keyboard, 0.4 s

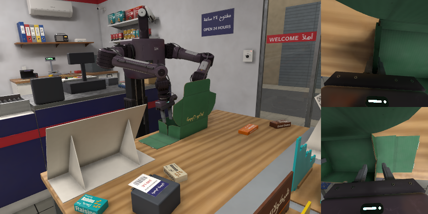R 24 381 1173, 11 99 7, -71 13 -69, 44. L 219 454 1357, 0 100 0, -74 0 -67, 9. Base. Camera 493, -1 25 97, 100 5 0

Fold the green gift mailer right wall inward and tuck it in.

R> a45 f38 s46 i7 l6 L> d54 w52 x9
